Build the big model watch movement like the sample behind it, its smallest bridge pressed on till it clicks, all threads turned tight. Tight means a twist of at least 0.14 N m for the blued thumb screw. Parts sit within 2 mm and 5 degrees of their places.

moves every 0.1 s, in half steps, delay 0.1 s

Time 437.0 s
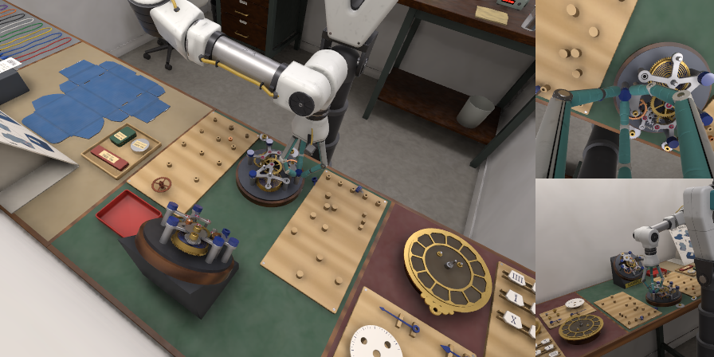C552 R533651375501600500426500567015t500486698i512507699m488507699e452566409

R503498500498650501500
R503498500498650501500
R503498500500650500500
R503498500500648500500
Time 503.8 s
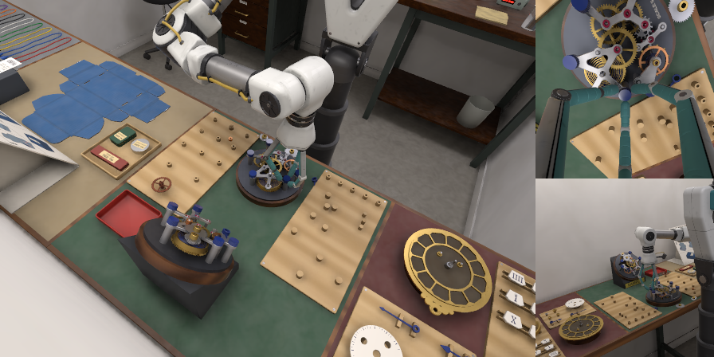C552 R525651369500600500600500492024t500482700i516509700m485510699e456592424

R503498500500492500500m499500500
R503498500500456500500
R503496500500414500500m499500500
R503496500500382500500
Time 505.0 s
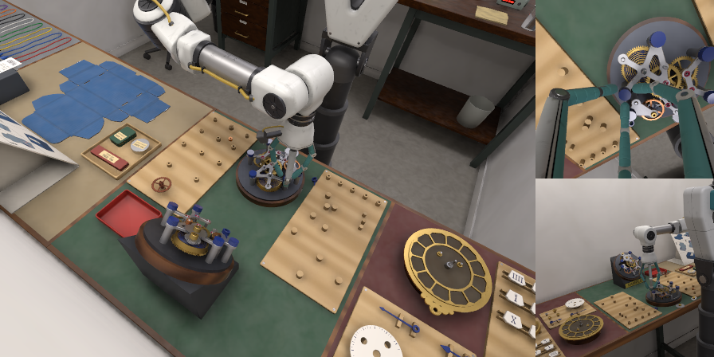C552 R524651369500600500505500600026t500481700i517510700m483510699e450578418

R503498500500354500500
R503498500500356500500
R503498500500356500500
R504498502500356500500
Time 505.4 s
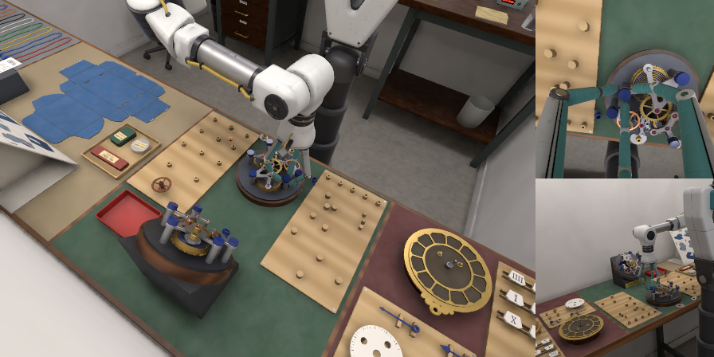C552 R525651369500600500433500575026t500481700i517510700m483510699e449572415

R504498502500354500500
R503498500499354498500
R501498502500354500500
R503498500500356500500
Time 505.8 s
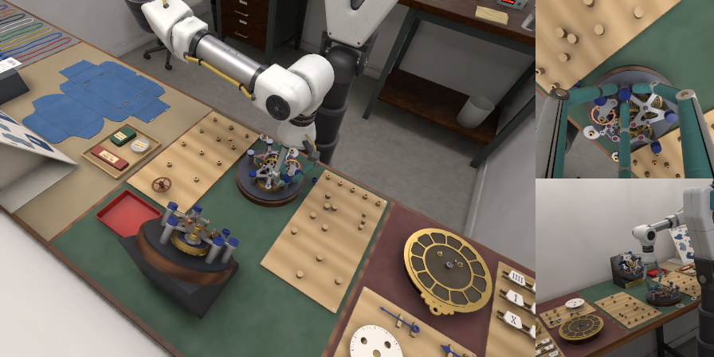C552 R525651369500600500400500506026t500481700i517510700m483510699e449566413

R503498500500356500500
R503498500500354500500
R503498500500354500500
R501498502500354500500
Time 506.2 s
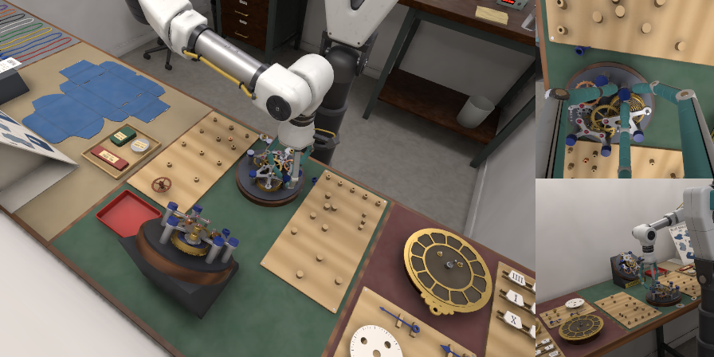C552 R525651369500600500425500434026t500481700i517510700m483510699e448561411

R504500502500356500500
R503500500500356500500
R503500500500356500500
R503500500500354500500
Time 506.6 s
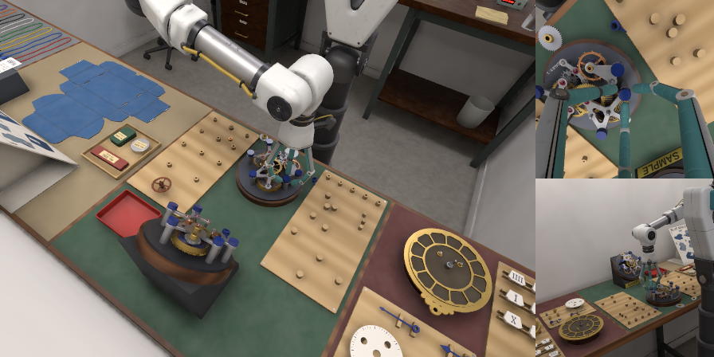C552 R525651369500600500493500400026t500481700i517510700m483510699e448557409

R502500503501360502500t500503500i496498499m502498500
R503500500500388500500t500505500i495497499m504497500e501472492
R503500500500422500500t500505500i495497500
R503500500500458500500t500505500i496498500m504498500
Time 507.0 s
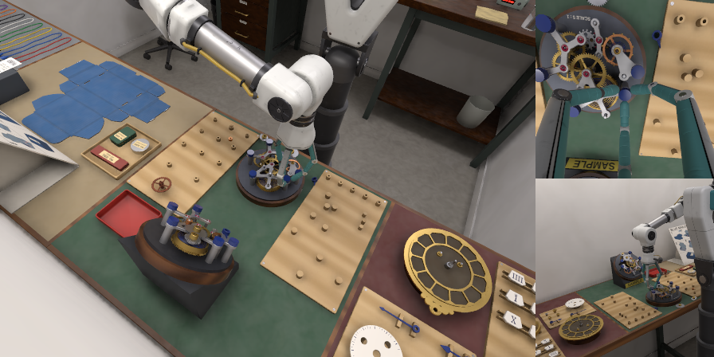C552 R525651370500600500559500419019t500484700i514508699m486508699e449552408

Rt500501500i501500500m505498500
Rt500504498i496497498m504498498
R503500500t500511496i486491495m513493495
Rt500515494i481488492m517490492
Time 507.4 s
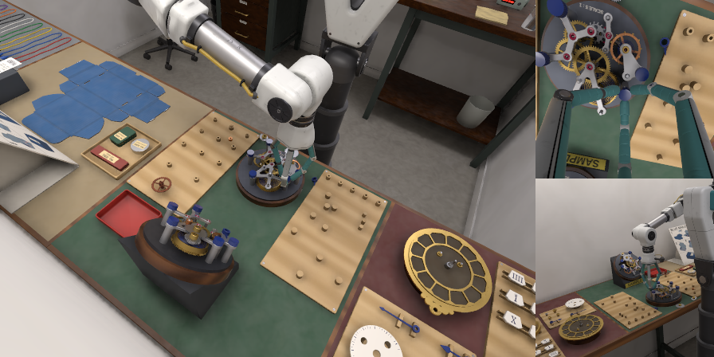C552 R524651369500600500569500427016t500486699i512508699m488507699e449551407

Rt500514495
R503498500500506500500t500516494i480487491m519489491
R503498500500542500500t500520493i475484488m524486489
R503498500500582500500t500521492i474484487m525486488
R504498502500616500500
R504498502500632500500
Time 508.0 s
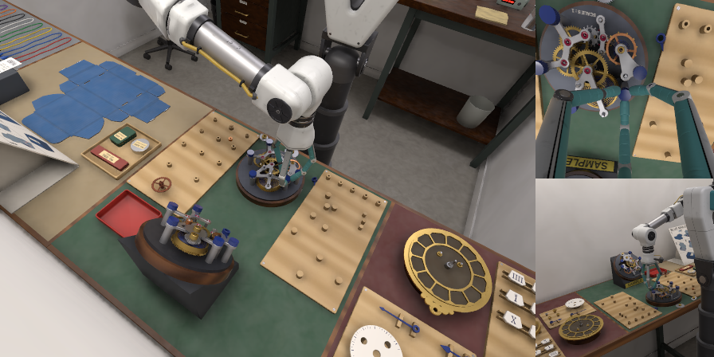C552 R524651369500600500556500417014t500487699i512507699m489506699e449552407

R503498500500638500500
R503500500500640500500
R503498500501642502500t500523491i471481485m529484486
R503498500501642502500t500520492i474483487m525486488
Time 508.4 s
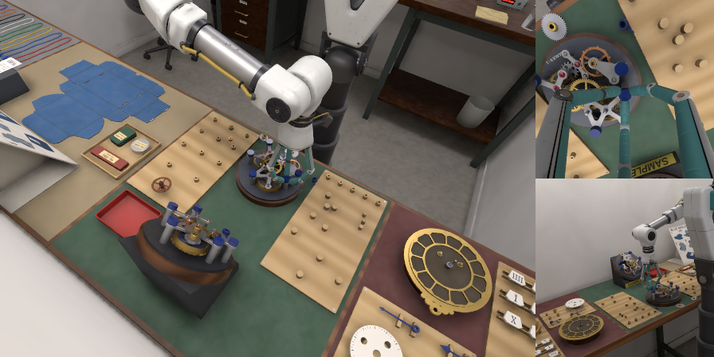C552 R524651370500600500487500401014t500487699i511507699m489506699e448556409

R503498500501642502500t500522491i472482486m527485487
R503498500500642500500t500520493i474483488m525485489
R503498500498642501500
R503498500498642501500
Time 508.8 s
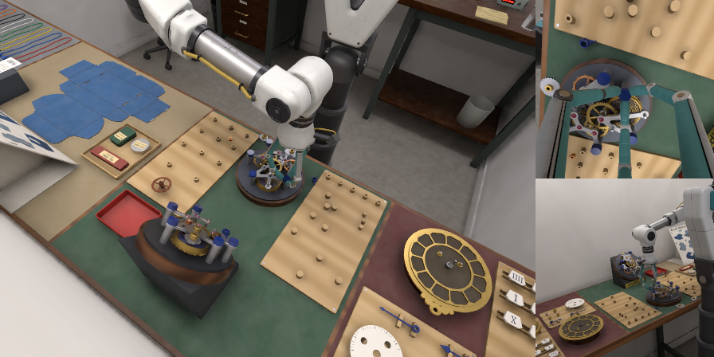C552 R525651370500600501422501437014t500487699i512507699m489507699e448561411

R503498500500642500500
R503498500500642500500
R503498500500642500500
R503498500500642500500
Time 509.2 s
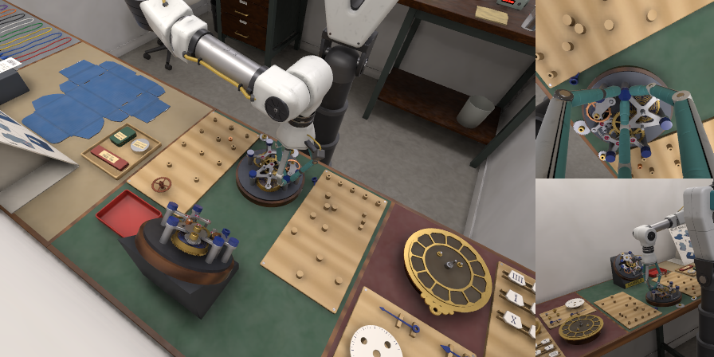C552 R525651370500600500400500508014t500487699i512507699m489506699e448566413

R503498500500642500500
R503498500500642500500
R502498499500642500500
R502498499501642502500
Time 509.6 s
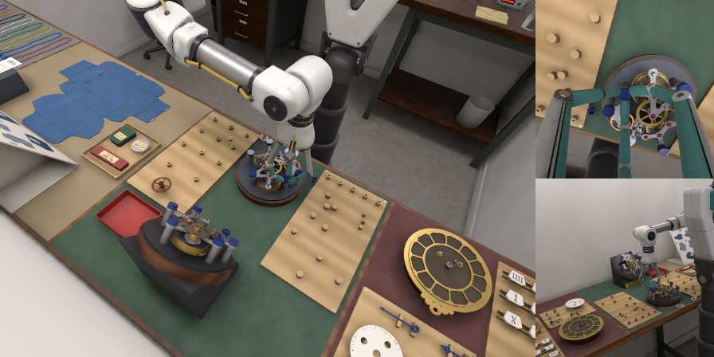C552 R525651370501600500434500575014t500487699i512507699m489506699e449571415

R503498500501642502500
R503498500501634502500
R503498500500600500500m525485488
Ri474483487
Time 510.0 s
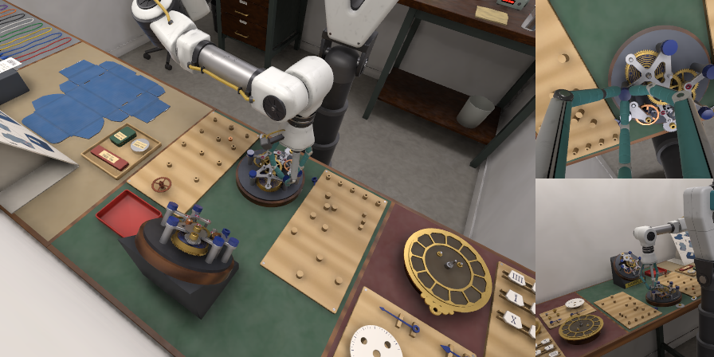C552 R525651369500600500503500600014t500487699i512507699m489507699e450577418

hold
hold
hold
Rt500521492i472482486m526484487
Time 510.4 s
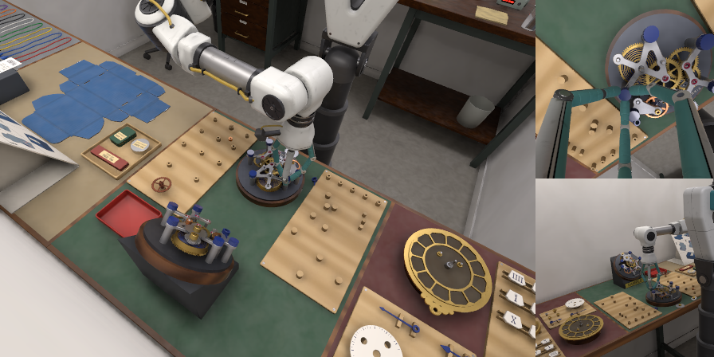C552 R525651369501600500528500596014t500487699i512507699m489507699e451580419

R501498502498502501500t500526489i467479482m532481483
R501498502498510501500t500529488i463477480m535479481
R501498502500518500500
R501498502500526500500t500525490i467480482m531481483
R501498502501528502500t500520493i474483487m524485488
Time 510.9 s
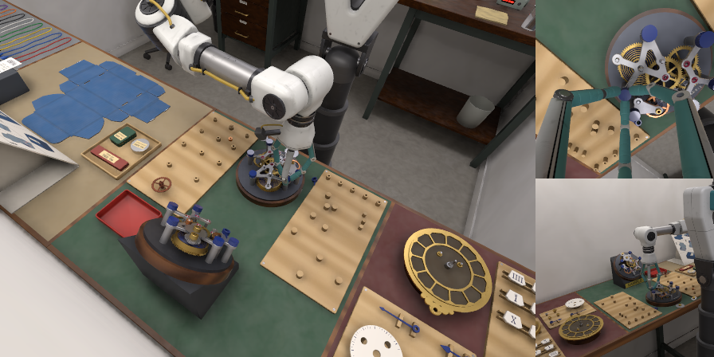C552 R525651369500600500532500595013t500487699i512507699m489507699e451580419

R503498500501530502500
R503498500501530502500t500523491i470482485m528482485
R503498500500530500500t500526490i466480483m531480483
R501498502500530500500i466481482
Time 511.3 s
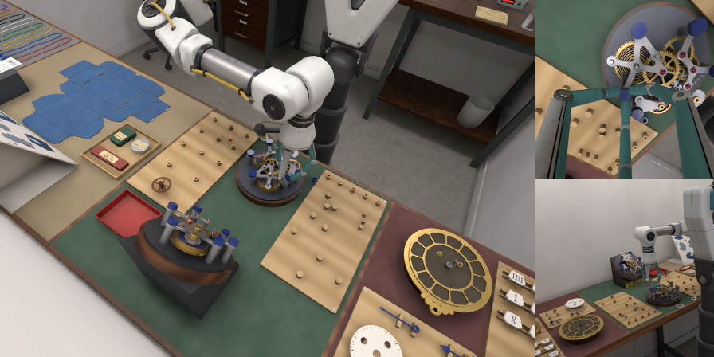C552 R525651369500600500546500589014t500487699i512506699m490507699e451581419

R501498502500528500500t500526489i464481481m531478482
R501498502500530500500t501527489i463482481m531476482
R501498502500530500500t501528488i461481480m532475481
R501498502498530501500
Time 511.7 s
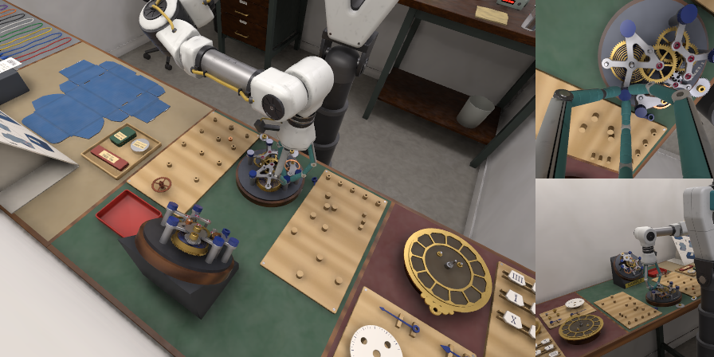C552 R525651369500600500559500580013t500487699i513505699m490508699e452583420

R501498502498530501500t501528488i461482479
R503498500500530500500
R503498500500530500500t501528488m532474480
R503498500500530500500
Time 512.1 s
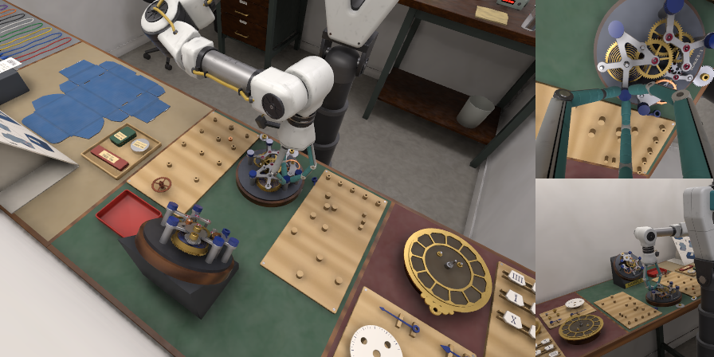C552 R525651369500600500572500570013t500487698i512505699m490508699e452584421

R501498502500530500500
R501498502500530500500t501528489i460483480m531473481
R501498502500530500500
R503498500500528500500
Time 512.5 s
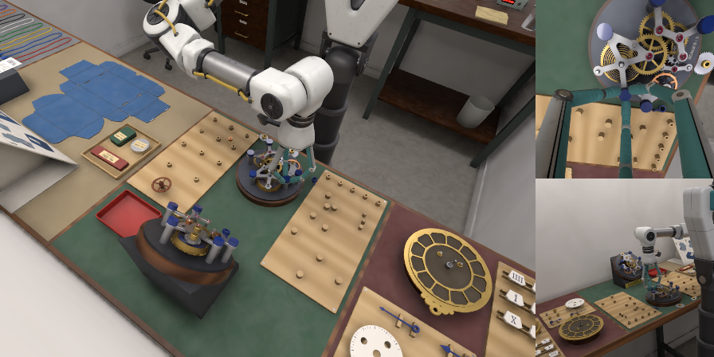C552 R525652369500600500582500557013t500487698i512505699m490508699e453586421

R503498500500524500500t501527489m531472480
R503498500500518500500
R503498500498514501500t501528489i460484479m530471480
R503498500498512501500
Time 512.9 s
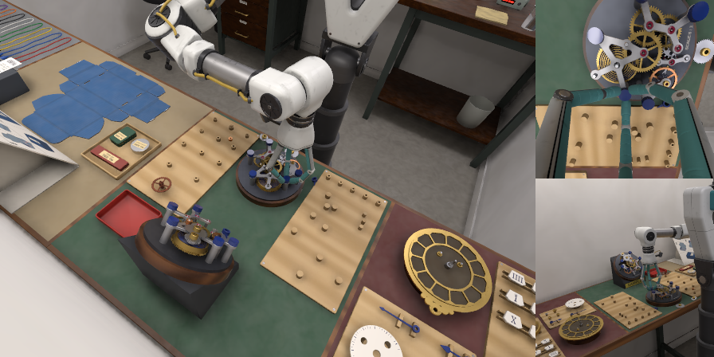C552 R525652369501600500589499546013t500487698i512505699m490508699e453587422

R503498500500510500500
R503498500500510500500
R503498500501510502500t501528489i459485480m530470480
R503498500501510502500
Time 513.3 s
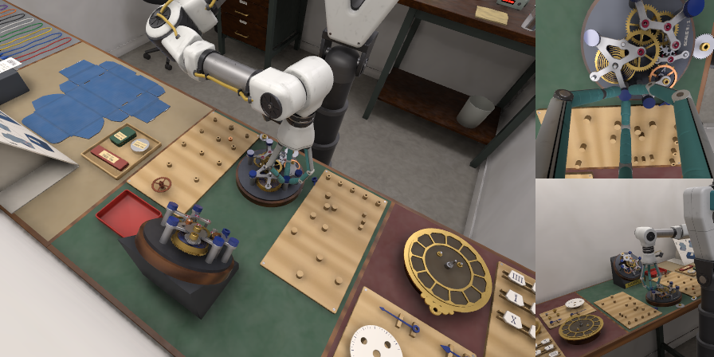C552 R525652369500600500591500541013t500487698i512505699m490508699e453588422

R503498500500510500500t501527489i459485479
R501498502500512500500t501528489
R501498502500512500500t501528489i459486479m530470480
R504498502500512500500t501527489m533482482
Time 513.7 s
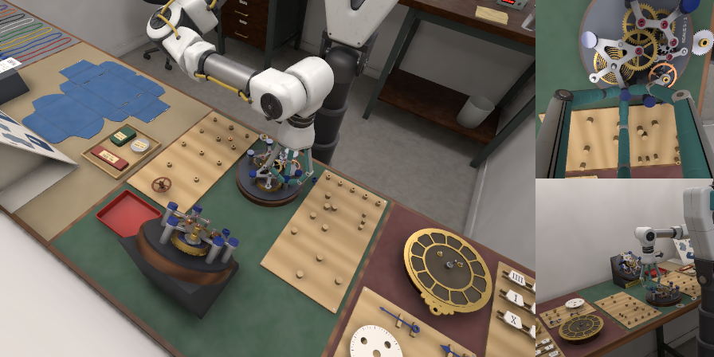C552 R524652369500600500593500536013t500488698i512506699m487499698e454588422

R511496494497510500500t500525489i466481481m530498487
R514496489497510500500i469480482
R516494488497510500500t500520491i471479483
R516494488497510500500
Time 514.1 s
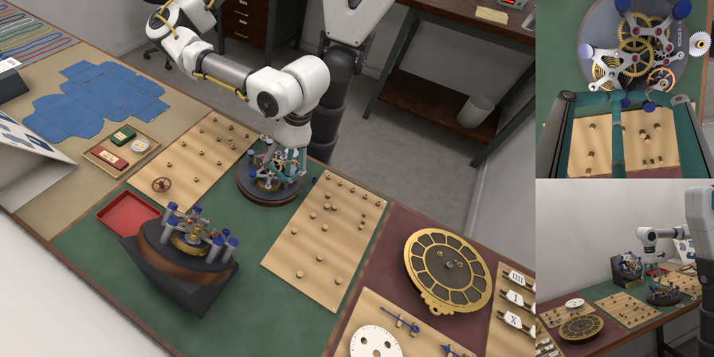C552 R523652371499600501595500530006t500495696i504509697m493489694e454589423

R516494488499510498500i472477483
R516494488499510498500
R516494488499516498500
R515496486496520498500
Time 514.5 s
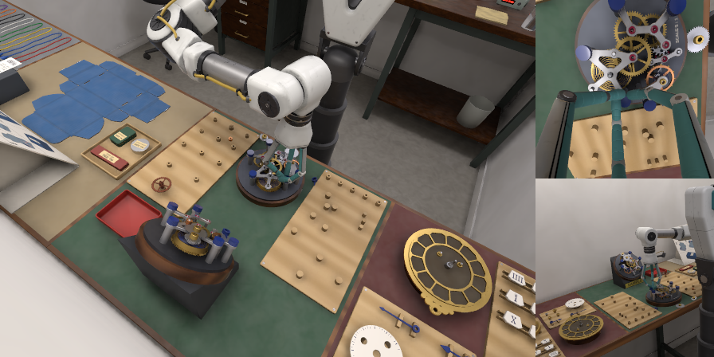C552 R523652371499600501597500525006t500495696i504507697m493488694e455589423

R515496486496526498500
R515496486496528498500
R515494486497530500500t500523490i469482482m532497486
R516494488497530500500
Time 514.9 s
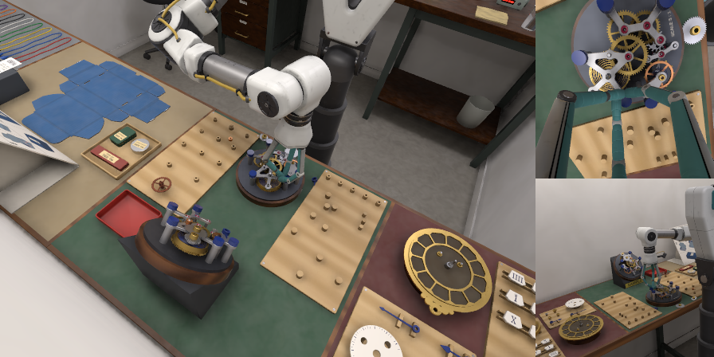C552 R523652371499600501599500513003t500495696i505501697m493489694e455590423

R516494488497528500500
R516494488496528498500e498502507
Ri468484483
R513494487498512497500
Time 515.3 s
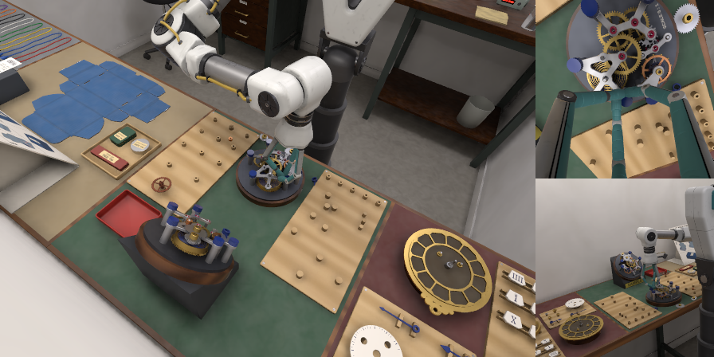C552 R523652371499600501600501497004t500495696i506500697m493489694e456592424

hold
R513496487
R513496487497500500500i468485482
hold
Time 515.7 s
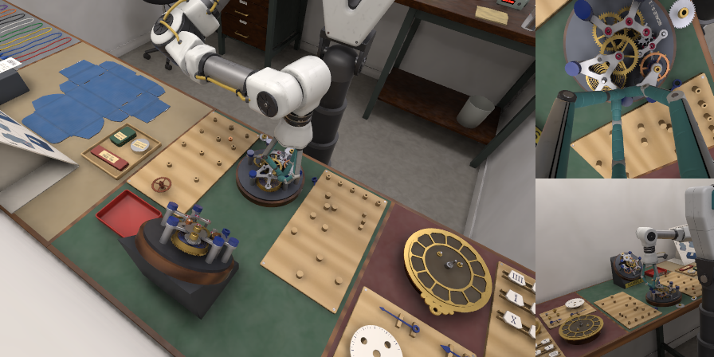C552 R523652371500600501600500492004t500495696i506500697m493489694e456592424

hold
R508494497t500521492i471487485m529498489
R501494504t500517494i476490489m524501492
R499488506t500513495i480492491m520503494
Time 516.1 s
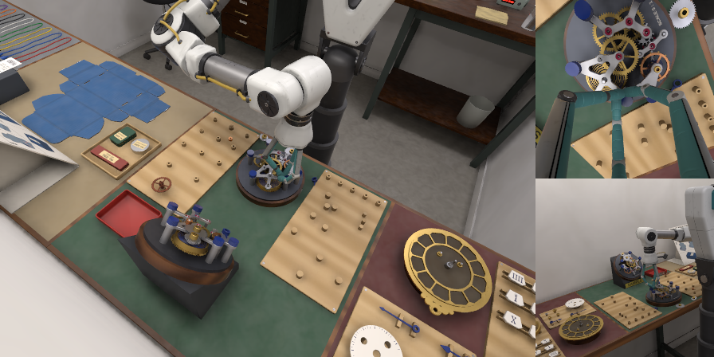C552 R523652371499600501600501492003t500495696i505500697m493489695e456592424

R500480503499498498500t500511496i482492492m519504495
R502470499499484498500t500509497i485491493m517504496
R503464498496470498500t500504499i491494496m511504498
R506470495496456498500t500497502i500499500m503509502
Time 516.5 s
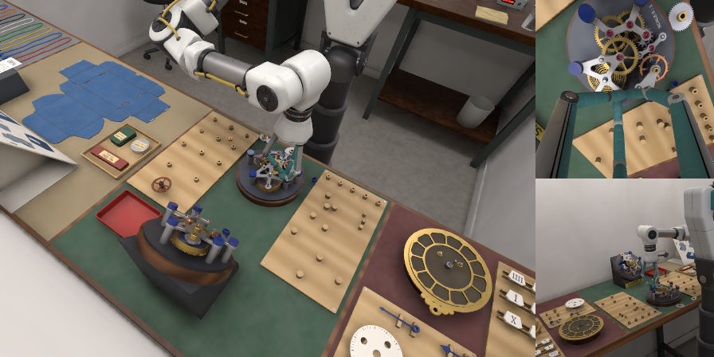C552 R523649372500600500600500496000t500497696i503504697m492492696e454591425

R508478494499452498500t500493502i506501501m496508503
R508486494500456500500t500493502i506501502
R508492494500462500500m498507502
R508496497500468500500t500497501m501507501
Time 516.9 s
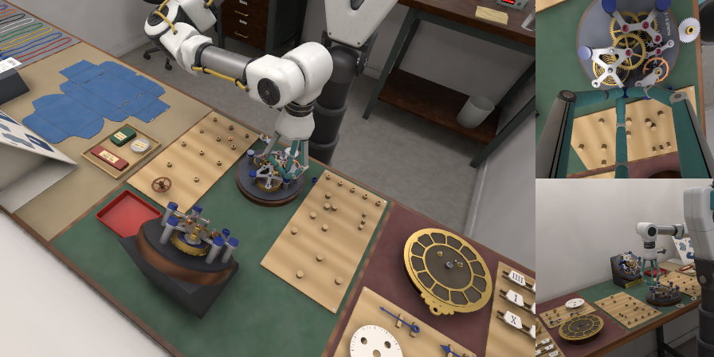C552 R524646370501600499598499520008t500490699i509505699m489499698e453587423

R506498498500470500500
R504500499500472500500
R504500499500472500500t500497500i503502500m498502500
R506500498500472500500t500496500i504502500m496502500
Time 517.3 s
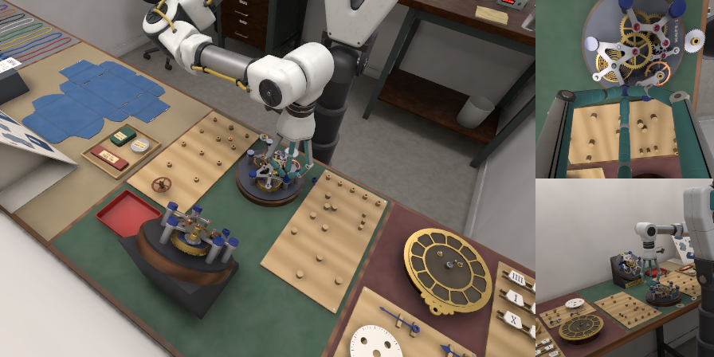C552 R524646370501600499594499535010t500489699i510506700m490505699e452586422

R506498498500466500500t500498500i502501500m498502500
R506498498500446500500t500494500i505503500m495503500
R503498498500420500500t500497500i503501500m497502500
R502498499500400500500t500496500i504502500m496502500
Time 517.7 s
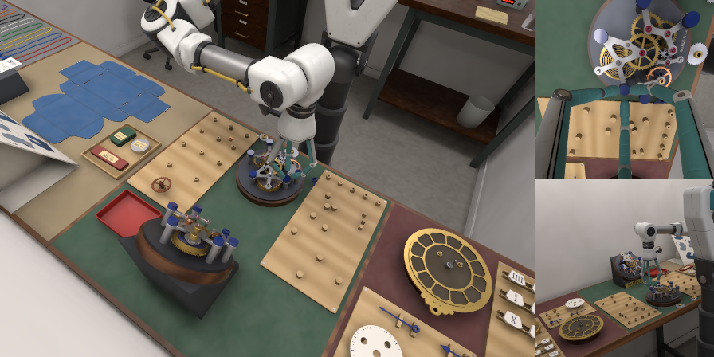C552 R525646370501600500584499555021t500483699i514508700m486508699e452584421

R503500500500396500500t500498500
R503500500500422500500
R504500502500454500500
hold
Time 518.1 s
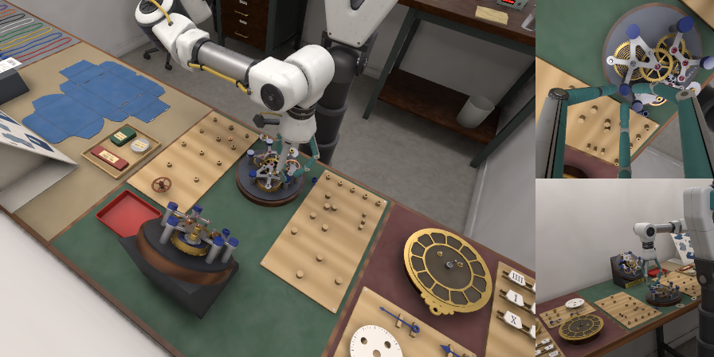C552 R525646369501600500547499588027t500480699i517510700m483510699e451580419

hold
hold
hold
R501508502498500501500
R501518502
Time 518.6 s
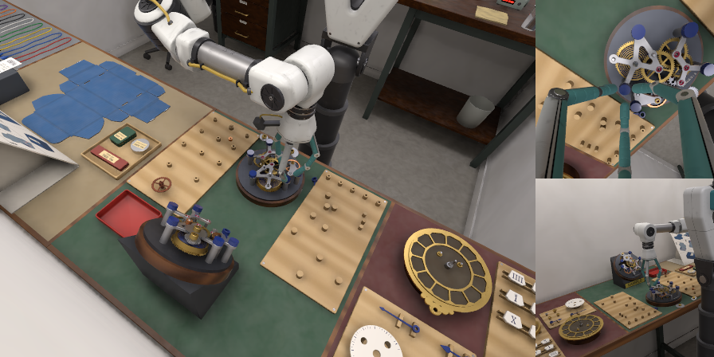C552 R525646370502600500543499590027t500480699i517510700m483510699e450579419

R501524502500500503500
R501524502i499499500m501500500
R503520500t500501500i499500500
R503516500
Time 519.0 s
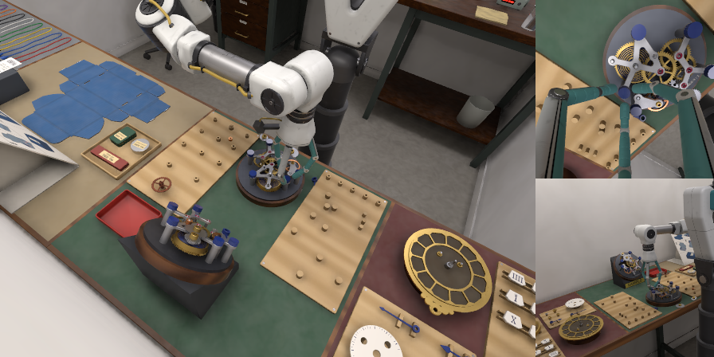C552 R524649370501600500543499590027t500480699i517509700m483510699e451580419

Ri500501500
Rm499500500
hold
Rt500502500i497498500m502499500
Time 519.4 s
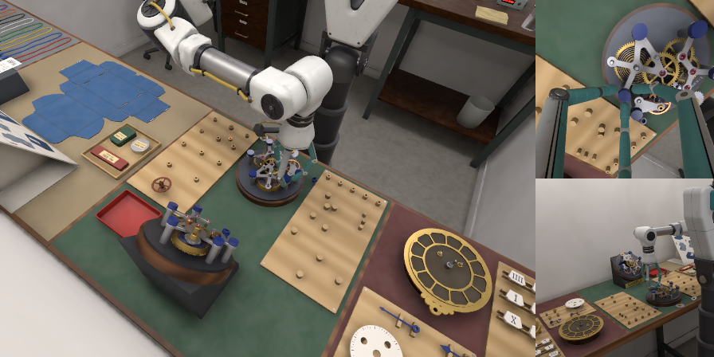C552 R524651370500600500543500590026t500481699i516510700m483510699e451581420

Rt500505500i496497500m504498500
Ri496497500
Rt500505500i495497500m504498500
Rt500499500i495497500m500499500
Rt500506498i491495497m508495497
Rt500519492i477487488m524486489
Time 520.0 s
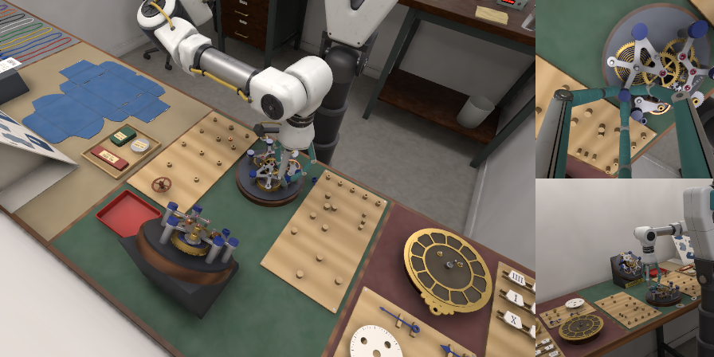C552 R524651370500600500543500590017t500485699i512507700m486508700e451581420

Rt500524490i472484485m529484486
hold
Rt500521492i472484486m529484486
Rt500522492i471483485m529483486
Rt500522491m530483485
Rt500523491i470482484m531483485
Ri469482483m532482484
Rt500524491i468481483
Rt500525490i468481482m533482483
Ri467480482m534481483
Rt500526489i466480481m535481482
hold
Rt500527489i465479480m536480481
R504496502i464479479m537480480
Rt500528488i463478479
Rt500529488i462478478m538479479
Rt500529487
Ri461477477m539479478
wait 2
R504496502500508500500
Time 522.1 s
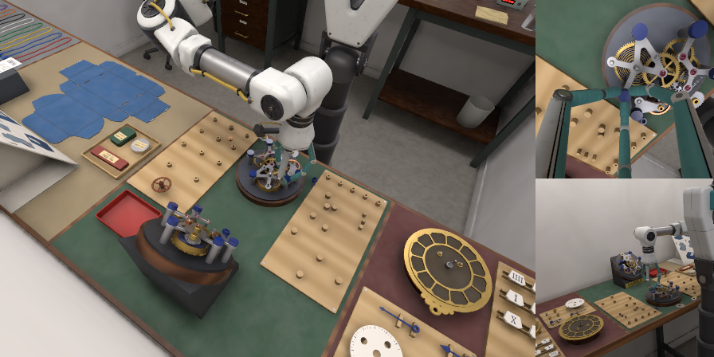C552 R524652370500600500543500590013t500487698i511506699m488507699e451581420

R504496502500516500500
R504496502500522500500
R504496502498526501500
R504496502498526501500
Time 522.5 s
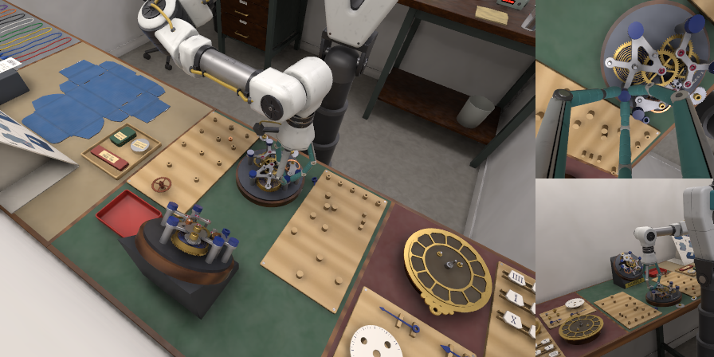C552 R524652370501600500550499587013t500487698i511505699m489508698e451582420

R504496502500526500500
R504496502500526500500i459480476m536477479
R504496502500526500500
R504496502500526500500i458482477m536475479
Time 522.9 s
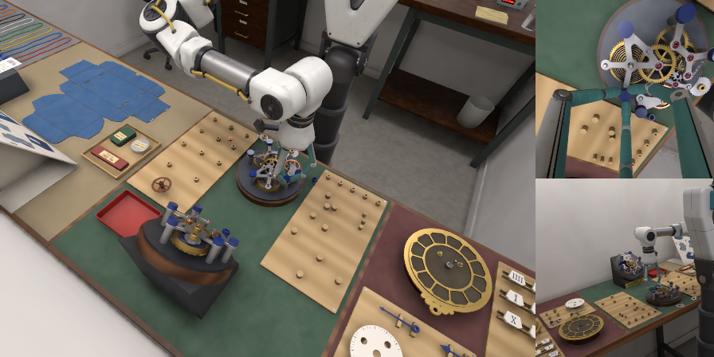C552 R524652370501600500561499579013t500487698i512503699m490509698e452583420

R504496502500526500500
R504496502500526500500i457484477m534473479
R504496502500526500500
R504496502498526501500t500529488i456486477m533471479
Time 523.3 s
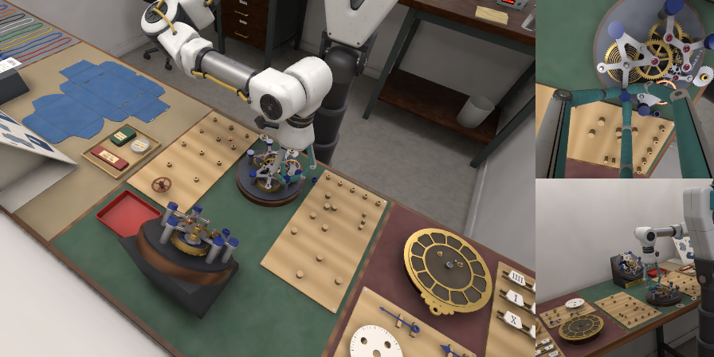C552 R524652370501600500572499570013t500488698i512502699m491510698e452584421

R504496502498528501500
R504496502500528500500i455488477m532470479
R504496502500526500500i455489477m531468479
R504496502500522500500
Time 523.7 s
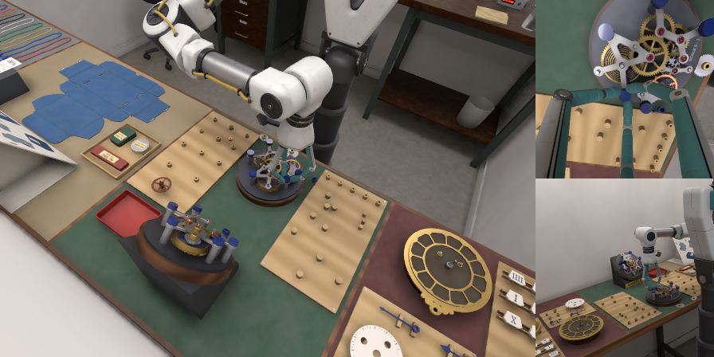C552 R524652370500600500581500559013t500488698i513501699m492511698e453586422

R504496502500516500500i454491477m530466479
R504496499500512500500
R504496499500510500500i456492477m530464478
R506496498500510500500
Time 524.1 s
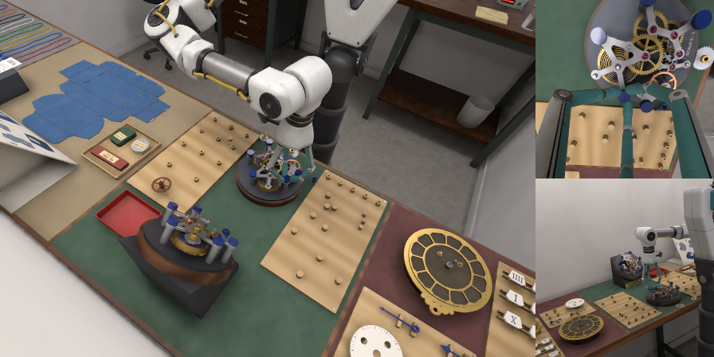C552 R524652370500600500585500552012t500488698i511501698m491511699e453587422

R506496498498510501500i456494478m529463478
hold
Rt501529488i456495479m528461478
hold
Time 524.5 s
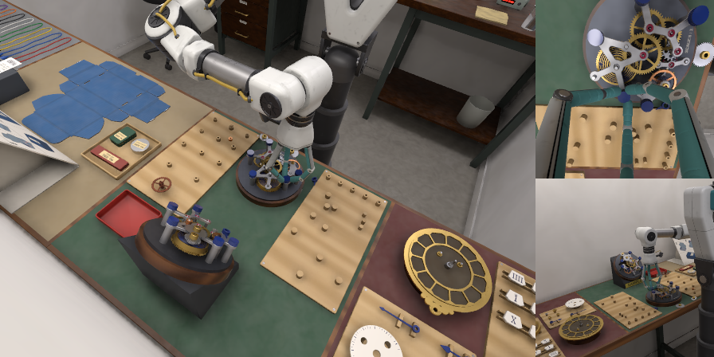C552 R524652370500600500588500548012t500488698i510501698m491511698e453587422

Rt501529488i456497479m528460477
Rt501529488i456498479m527459477
hold
Rt501529488i456499479m527458477
hold
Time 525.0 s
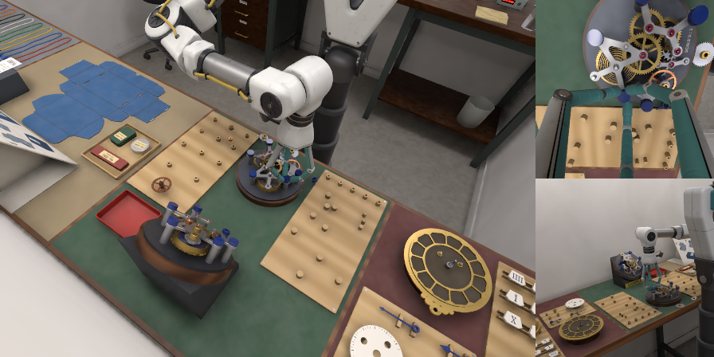C552 R524652370500600500588500548012t500487698i510502698m490511699e453587422

Rt501529487i456500479m526457476
hold
hold
R503498500500500500500
